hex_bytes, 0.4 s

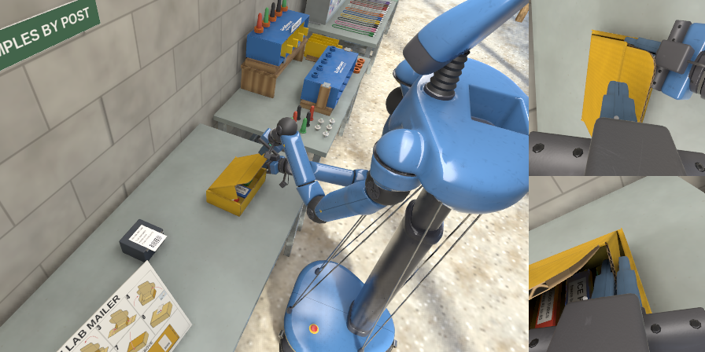R 71 1092 1194, -82 35 45, 53 15 84, 7. L 84 969 1132, -32 87 38, 80 47 -38, 0. Base. Camera 1207, 7 70 71, 100 -9 0

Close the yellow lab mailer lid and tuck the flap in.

8048198008028127F5BF07E78C0851800800800F3F800800800
